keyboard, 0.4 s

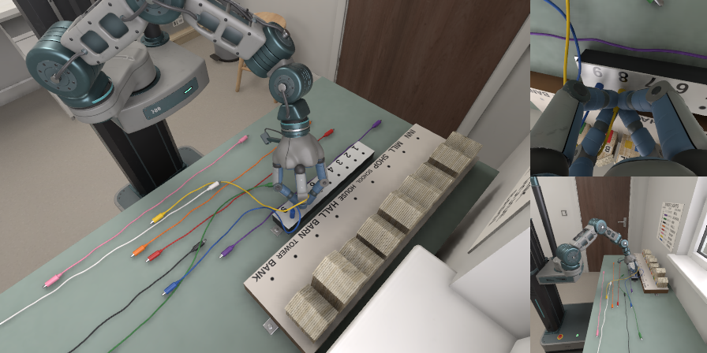R 55 605 383, 9 88 -47, 100 -8 4, 4, tips 0 -11 153, 9 0 152, 0 13 154, -15 0 156. Camera 1404, -4 80 60, 100 5 0

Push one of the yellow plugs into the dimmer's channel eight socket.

> d1 f2 x4
